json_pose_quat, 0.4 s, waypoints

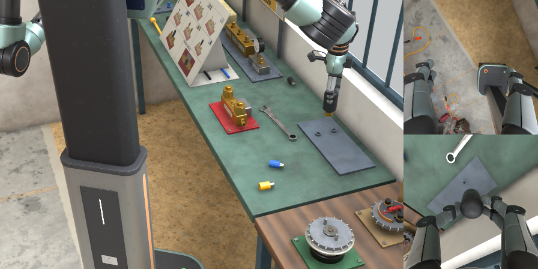R 330 -551 149, 0 -1 -100, 100 -10 0, 33, tips 0 -25 145, 12 25 146, -12 25 146. L 332 268 195, 25 8 -97, -1 -100 -8, 126, tips 0 75 145, 12 -74 147, -12 -74 147. Base. Camera -1138 -524 1043, 78 20 -59, 24 -97 -1
{"right": {"position": [0.330, -0.551, 0.149], "rotation": [0.002, 0.740, 0.672, -0.002], "gripper": 0.033, "thumb": [0.000, -0.025, 0.145], "index": [0.012, 0.025, 0.146], "middle": [-0.012, 0.025, 0.146]}, "left": {"position": [0.332, 0.268, 0.195], "rotation": [0.041, -0.991, 0.011, -0.123], "gripper": 0.126, "thumb": [0.000, 0.075, 0.145], "index": [0.012, -0.074, 0.147], "middle": [-0.012, -0.074, 0.147]}, "base": [0.000, 0.000, 0.000]}

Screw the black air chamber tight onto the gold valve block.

{"right": {"position": [0.343, -0.446, 0.167], "rotation": [-0.001, 0.547, 0.837, -0.002], "gripper": 0.018, "thumb": [0.000, -0.006, 0.138], "index": [0.012, 0.010, 0.142], "middle": [-0.012, 0.010, 0.142]}, "left": {"rotation": [0.040, -0.992, 0.011, -0.123]}}
